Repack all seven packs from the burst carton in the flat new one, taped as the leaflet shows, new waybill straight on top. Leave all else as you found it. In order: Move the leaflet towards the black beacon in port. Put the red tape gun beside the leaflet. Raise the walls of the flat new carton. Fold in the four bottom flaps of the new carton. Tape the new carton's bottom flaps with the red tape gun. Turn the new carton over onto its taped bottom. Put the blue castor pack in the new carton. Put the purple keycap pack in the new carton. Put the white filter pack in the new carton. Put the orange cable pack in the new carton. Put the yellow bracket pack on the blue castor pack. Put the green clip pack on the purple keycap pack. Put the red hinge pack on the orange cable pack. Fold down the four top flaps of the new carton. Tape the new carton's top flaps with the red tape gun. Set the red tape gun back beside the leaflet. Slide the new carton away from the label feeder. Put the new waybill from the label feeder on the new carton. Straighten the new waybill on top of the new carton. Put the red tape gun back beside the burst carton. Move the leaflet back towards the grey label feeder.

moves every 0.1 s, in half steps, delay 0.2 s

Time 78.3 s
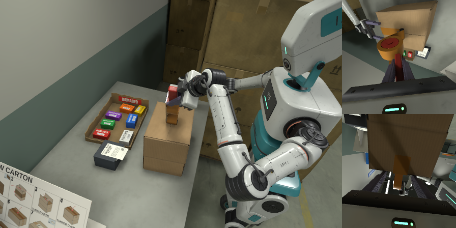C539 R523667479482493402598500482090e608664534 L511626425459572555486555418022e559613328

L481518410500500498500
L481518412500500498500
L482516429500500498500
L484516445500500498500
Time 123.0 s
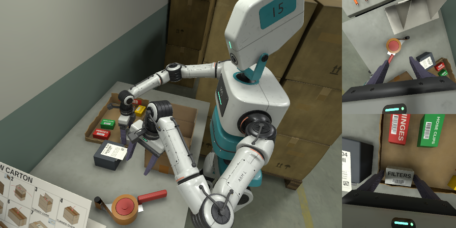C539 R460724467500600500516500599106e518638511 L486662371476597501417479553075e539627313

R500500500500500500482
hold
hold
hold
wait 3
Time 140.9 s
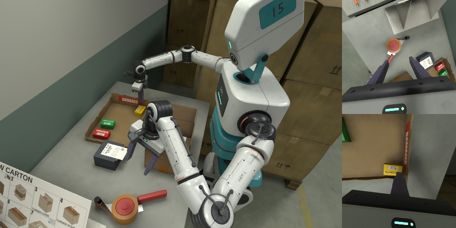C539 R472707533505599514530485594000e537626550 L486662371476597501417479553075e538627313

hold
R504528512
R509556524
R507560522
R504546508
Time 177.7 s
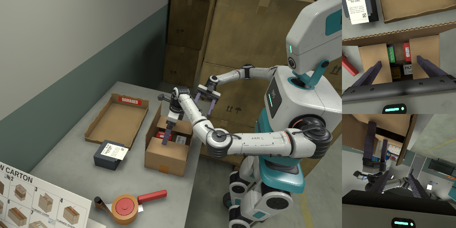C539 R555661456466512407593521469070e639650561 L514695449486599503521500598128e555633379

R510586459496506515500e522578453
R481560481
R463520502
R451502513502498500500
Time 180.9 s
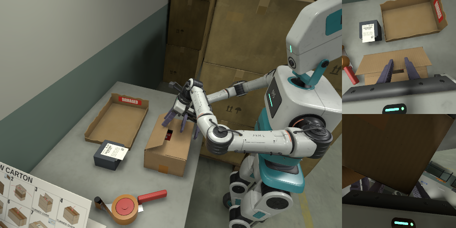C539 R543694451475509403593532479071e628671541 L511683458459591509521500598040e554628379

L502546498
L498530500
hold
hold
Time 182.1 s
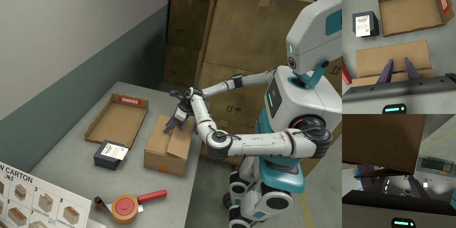C539 R542688451480520404598502480070e624662547 L513693458460591509521500598040e555634378

R448504546
R464504559
R477504567
R485504570502502500500
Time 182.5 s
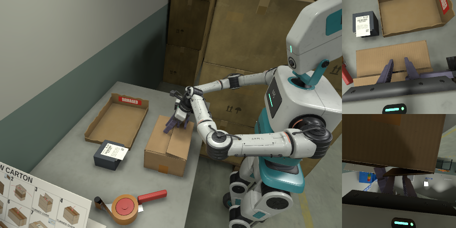C539 R532688459481520404598500481025e616660543 L513693458460591509521500598040e555634378

R487504569e496484510
R488502565e491484507
R486502561498500500540e491494494
R492502537488500502540e491518478
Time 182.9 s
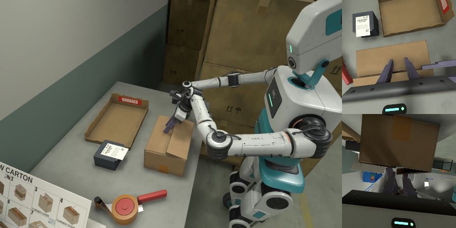C539 R528688473481521404598500480026e615658544 L513693458460591509521500598040e555634378

R496506512477500506540e490534460
R500518500470500507540e480538444
R503530496471500506530e466530432
R503542494481500503500e463514438
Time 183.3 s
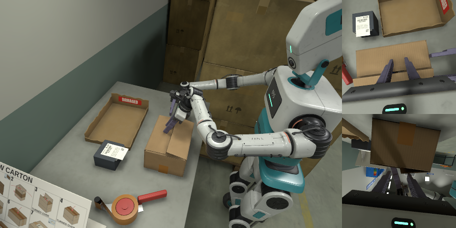C539 R526688481480508402598500480066e612660540 L513693458460591509521500598040e555634378

R503542492 L494498499500500500515
R503536494 L491450491499496504500
L488402476497492508500
L481404442496486514500e492444462
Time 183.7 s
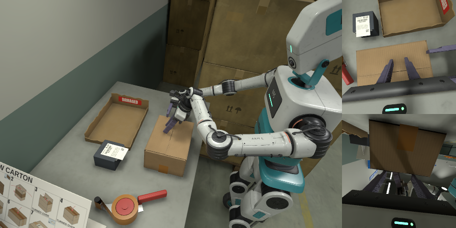C539 R526691481479493402598501479089e604663526 L512689457459591508520500598040e555632378

L470432406495480517500e498464433
Re502506498 L464466381497478520500e505486414
L461494374497480522500
L461514372497480522500
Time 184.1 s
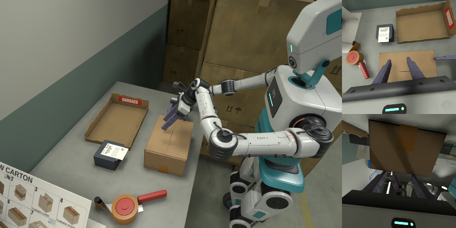C539 R526691481479492403598501479089e603662525 L508673442449586501509504600055e554624370

L461522374497480522500
L463530375497480522500
L465534377498480524500
L464540379498480524500
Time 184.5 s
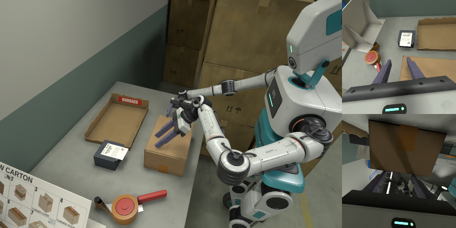C539 R526691481479492403598501479089e603662526 L500676413435576490493506600055e559626349

L466548381498482524500
L469560390498482524500
L471574402500482524500
L477594426501486522500
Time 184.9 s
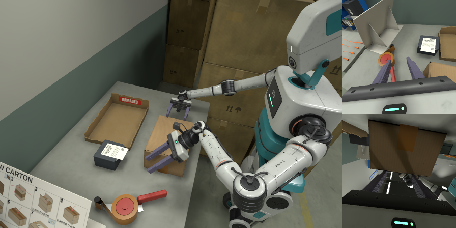C539 R526691481479492403598501479089e603662526 L493687384423561478476504597055e570633330

L485602451499490518500e509542506
L492566476500494510500e500526510
L497522495
L498502502500500500500
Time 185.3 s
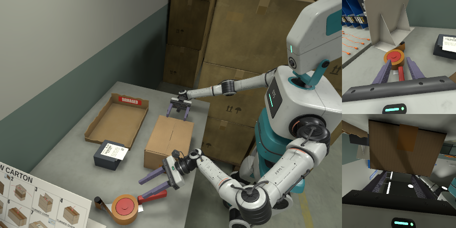C539 R526691481479492403598501479089e603663526 L490705372418550472468500595055e573640328

hold
L498506500
L498532502
L498558502
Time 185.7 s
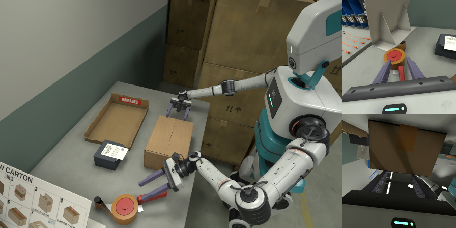C539 R526691481479492403598501479089e604663526 L490706372418550472467500595055e573641329

L498568502498502500500
L497564504
L498554502
L498542500
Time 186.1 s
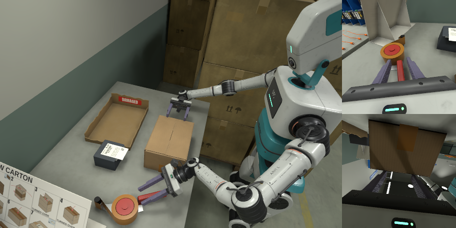C539 R526691481479492403598501479089e604663526 L489717372418549472468500595055e573646332

L500524500
hold
hold
L498502500500500498460
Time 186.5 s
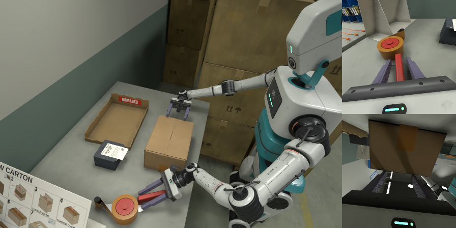C539 R526691481479492403598501479089e604663526 L489724372418549472468500595055e573650335

L498502500500500498460
L498502500500500500460
hold
L498502500500500500466
hold
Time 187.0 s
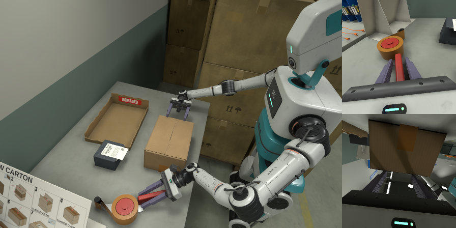C539 R526691481479492403598501479089e604663526 L489724372418550472468500595034e573650335

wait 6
L496502499
L494502499
hold
hold
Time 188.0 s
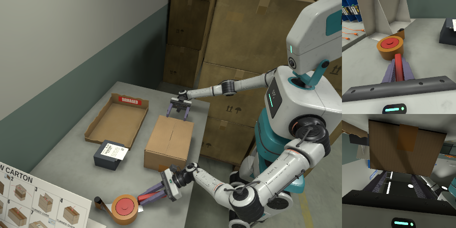C539 R526691481479492403598501479089e604663526 L489724372418550472468500595022e573650335

hold
L502450500506498501500
L508398499516494501500
L516374499530486505500e517440444
L531382499543480507500
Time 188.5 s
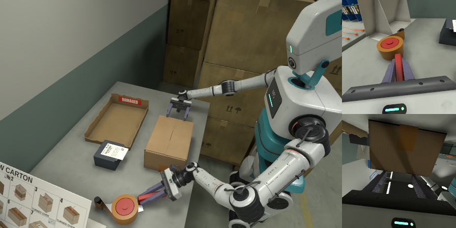C539 R526691481479492403598501479089e604663527 L490721372419551473468498595022e574648333

L537388498550478506500
L543392499550478504500
L546394503548476504500
L547394511548474504500
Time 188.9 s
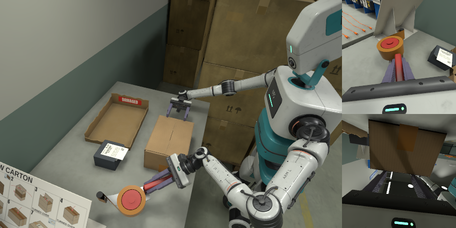C539 R526691481479492403598501479089e604663526 L496696372421558479456470584022e580636320

L547396526548472502500
L544400541546472501500
L540406557547472499500e475478514
L537412571547472499500e459482530
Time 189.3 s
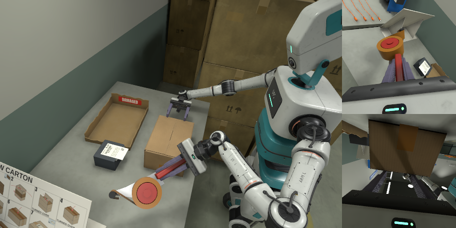C539 R526691481479492402598501479089e604663526 L508674374425565487441443557022e586628313

L532416580547470497500e444486550
L529422588545470495500e435486563
Re504506499 L528426591545470495500e436478573
L528430593545468495500e440452572
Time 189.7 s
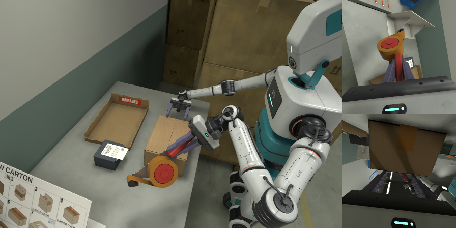C539 R526691481479492402598501479089e603662526 L516655388429570495430431519022e577625320

L526430595544468493500e455424570
L526432595542468490500e469402566
L523436599542468490500e482398564
L521442600540466488500e487412571
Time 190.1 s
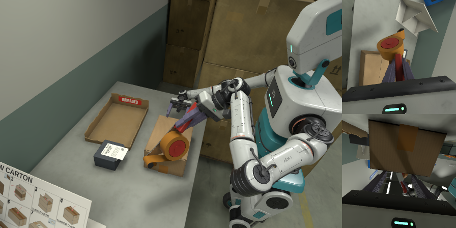C539 R526691481479492402598501479089e603662526 L523639408434575503426436478022e564614336

L516452606541464486500e483444582
L511462611541464486500e489452583
L504474614539464486500e493460586
L496486615539464484500e492480590
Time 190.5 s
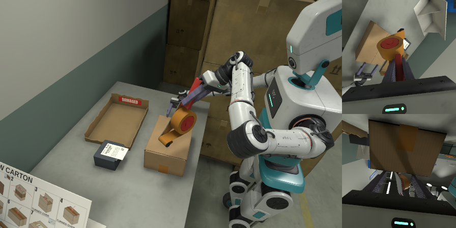C539 R526691481479492402598501479089e604663526 L528627431440580511432457441022e560596352

L488504617537464482500
L484516617537464482500
L482524615536464479500
L484530613534464479500
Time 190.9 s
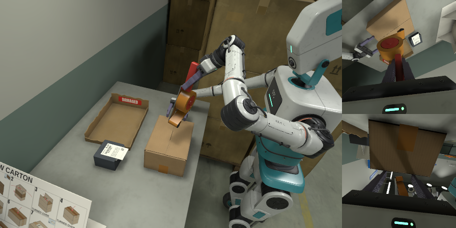C539 R526691481479492403598501479089e604663526 L528624456447583518448486416022e558591372

L490540612529468482500
L498548603525476486500
L499534561513486492500
L497512518
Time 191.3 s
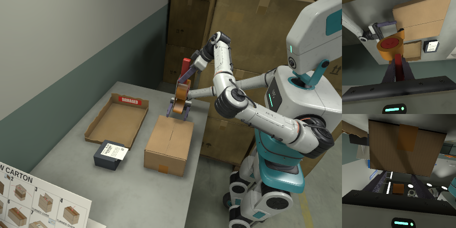C539 R526691481479492403598501479089e604663526 L525631481454585525473514405022e558597393

L496500499
hold
L496506499
L496534499
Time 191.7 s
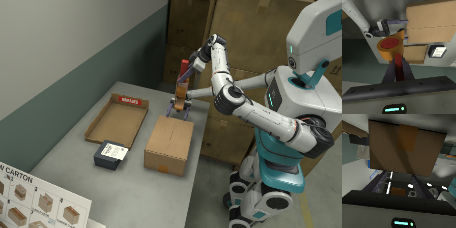C539 R526691481479492403598501479089e604663526 L525635489455585527480520404022e559600399

L498564500
L500576500
L498576498498500500500
L498576498
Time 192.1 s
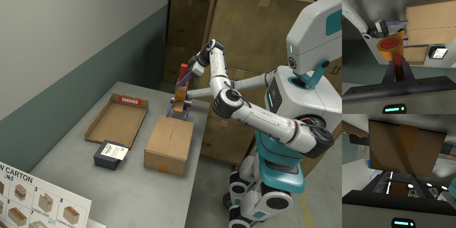C539 R526691481479492403598501479089e604663526 L525642489455585527479520404022e558604398

L500572498496500499500
L499548496
L497522491496500499500
L496512487496500499500
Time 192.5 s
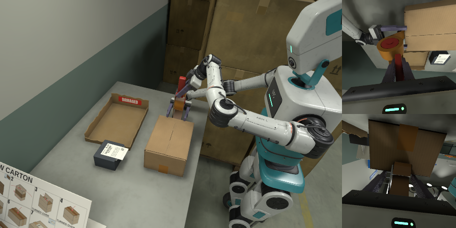C539 R526691481479492403598501479089e604663526 L525659488454585525480518404022e557613397

L494510485494500501500
L494494487e502482502
L494476489
L494466489
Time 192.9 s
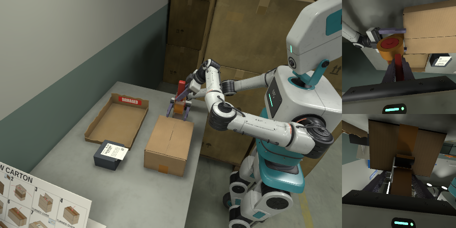C539 R526691481479492403598501479089e604663526 L525663488455585526479518404022e556615395

L494466489
L494466489
L494468489
L492470487494498501500
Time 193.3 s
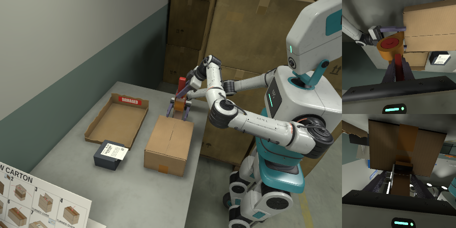C539 R526691481479492403598501479089e604663526 L525657487455585527479519404022e556611395

L491476480496498501500
L490482474498498502500
L490488472500498500500
L490494472502498498500
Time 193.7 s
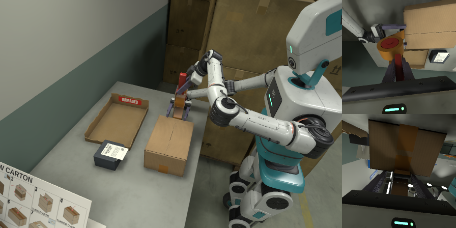C539 R526691481479492403598501479089e604663526 L525650486455585529479521405022e556609392

L492498472505500497500
L488500460502500498500
L486504447502500498500
L484510437502498498500e496506439
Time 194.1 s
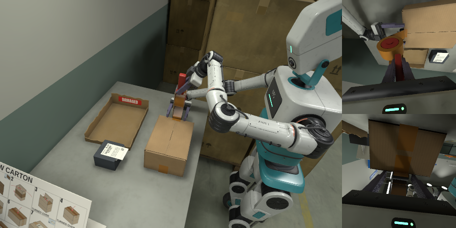C539 R526691481479492403598501479089e604663526 L524648481456583533479527406022e555610386

L484514435505500497500
L479516426507500497500
L479516418509500495500
L478518411509500495500
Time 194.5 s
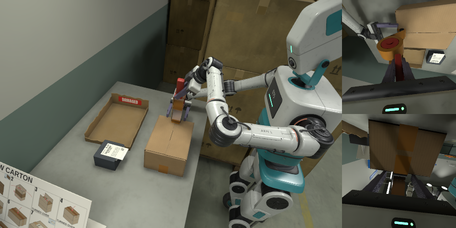C539 R526691481479492403598501479089e604663526 L521648467457581540480534408022e554615366

L478518411509498497500
L478518411509498497500e533518408
L477518413507500497500
L478518411507500497500
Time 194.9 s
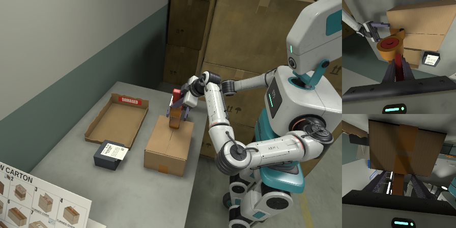C539 R526691481479492403598501479089e604663526 L517649451459578548481544412022e558620349

L478518411507500497500
L478518411505500497500
L478516411502500498500
L478516411500500498500
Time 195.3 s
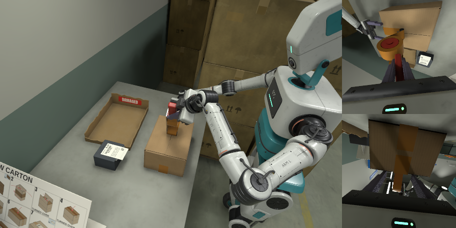C539 R526691481479492403598501479089e604663526 L513650433461573556482553417022e568624330

L478516411500500498500e548496453
L478518411500498498500e547492457
L479518414500498498500e547494461
L481516426500500498500
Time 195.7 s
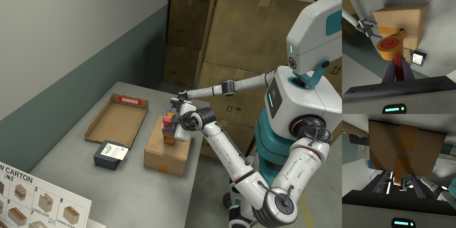C539 R526691481479492403598501479089e603662526 L509652412462570561482559421022e583625315

L485514443498500498500
L487514453500500498500
L489514456500500498500
L490516462500500498500
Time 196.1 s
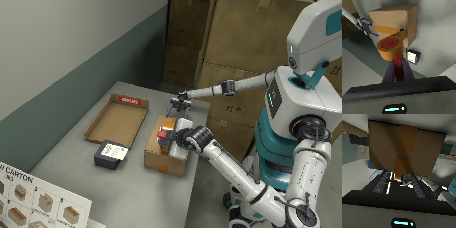C539 R526691481479492403598501479089e604663526 L506653398463567565483564425022e590624310

L491516470500500498500
L491516478504500499500
L493506483510500500500
L493508481511498498500
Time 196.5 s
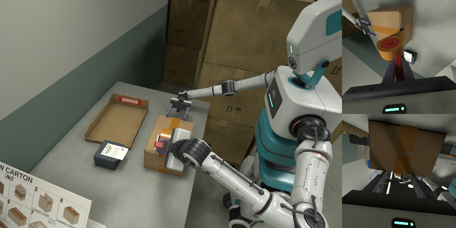C539 R526691481479492403598501479089e604663526 L504656390464566566484565426022e593624308

L494512485509498497500
L494514489509500497500
L495516491509500497500
L498518498511500498500
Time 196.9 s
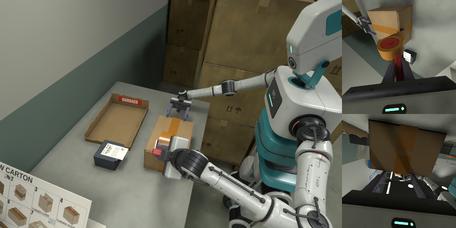C539 R526691481479492403598501479089e604663526 L503658387464563569485569429022e595625307

L499520504511500498500
L499524506509500497500
L499528508
L501532506509500497500
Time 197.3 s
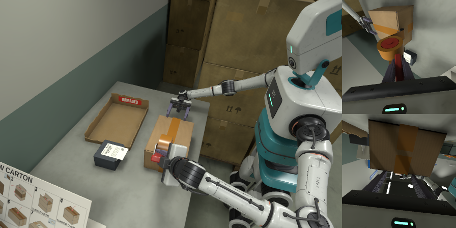C539 R526691481479492403598501479089e604663526 L503663385465559573486573434022e596626307

L499532504
L499532504511500498500
L501528506509500497500
L503510519498500498500
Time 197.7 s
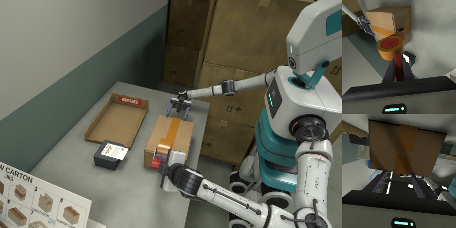C539 R526691481479492403598501479089e604663526 L503669385464558573486574435022e596627307

L506488529490502500500
L507476535486502502500
L507478533486500502500
L505480533487500504500
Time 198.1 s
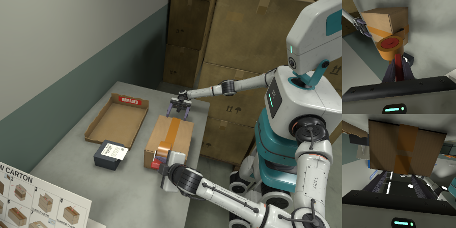C539 R526691481479492403598501479089e604663526 L504671387464562570485570430022e595628307

L507482535487502504500
L506484537485502504500e475492514
L506486539485500504500
L506488539485500504500
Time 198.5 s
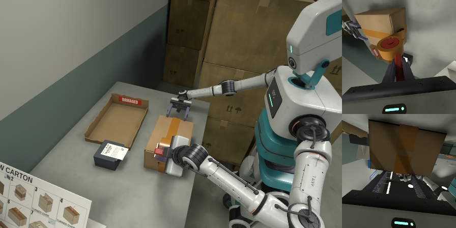C539 R526691481479492403598501479089e604663526 L505667393462571559483557420022e591627309

L508492538488500502500
L506498529496500499500
hold
hold
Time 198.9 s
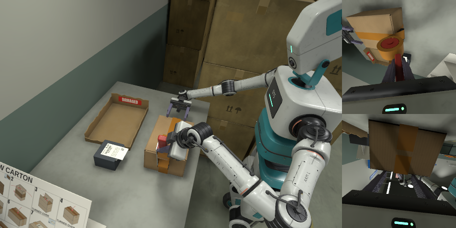C539 R526691481479492403598501479089e603663526 L506664399458579545481541411022e584625314

R507510505514498498460 L493492479
R511482518518498501460 L486478445
R513460532521498509460 L478466424499504504500
R515456533535496524500 L481458440485520520500
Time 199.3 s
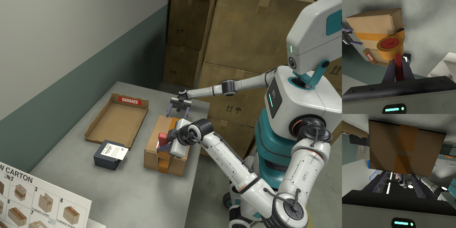C539 R526691481479495402598500479089e606664529 L506663398459579546481542411022e584625314

R517476535552494532460e543458574 L476462460472534536500
R520484538559490536460e536448568 L465492478465540541500
R523482536559486536463e527446557 L455522493464542539500
R523482534557480535500 L454542499462542537500
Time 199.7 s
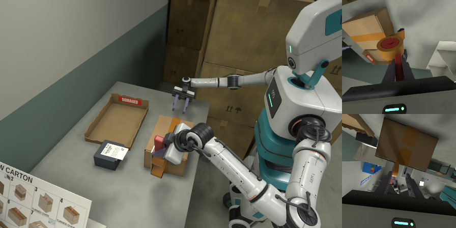C539 R530684490481523405596525487049e618656548 L500655385453578542459523412022e588622311

R523482536558476531500 L456546499460542536500
R525478536558472529500 L459544502458540536500
R525476536556468527500 L461544502456540534500
R525478536555464523500 L461546502455540531500e481510517
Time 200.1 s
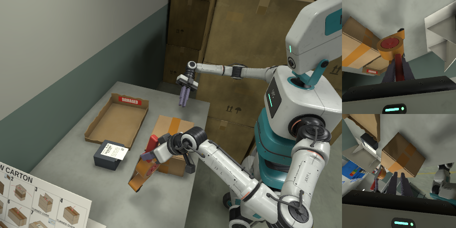C539 R534680497483554418587547513012e621647555 L491663384445576535434487426022e585625313

R526476539556462519500 L461546502453540529500e481508517
R526474539554460515500 L461544502451540529500e478512521
R526472539555456511500 L463544502449538528500e478516523
R527470537554454506500 L463546502447538526500e478512523
